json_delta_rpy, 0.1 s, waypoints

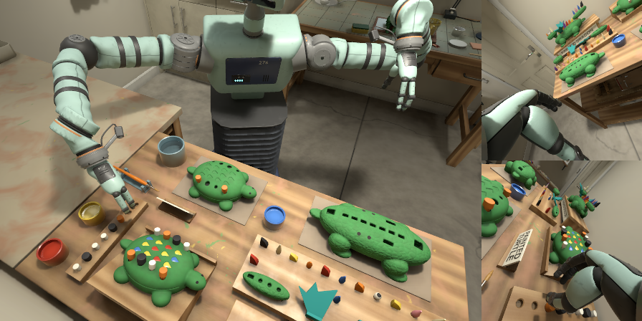R 627 -354 79, 5 5 -100, 84 54 7, 23, tips 13 22 104, 21 58 106, 5 58 105. L 411 358 207, 0 0 -100, -100 0 0, 81, tips 13 10 103, 18 -89 104, 3 -90 105. Base. Camera 1004 -112 632, -67 6 -74, 7 100 2

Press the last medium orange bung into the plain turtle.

{"right": {"position": {"x": 10.9, "y": -23.2, "z": -9.8}, "rotation": {"roll": -0.6, "pitch": -0.2, "yaw": 5.5}, "grip": 0.28, "thumb": {"thumb_x": -0.6, "thumb_y": 0.9, "thumb_z": 0.1}, "index": {"index_x": 0.0, "index_y": -0.1, "index_z": 0.0}, "middle": {"middle_x": 0.1, "middle_y": 0.3, "middle_z": -0.1}}, "left": {"position": {"x": 0.1, "y": 0.7, "z": -0.5}}, "base": {"forward": 0.0, "left": 0.1, "turn_left": 0.0}}
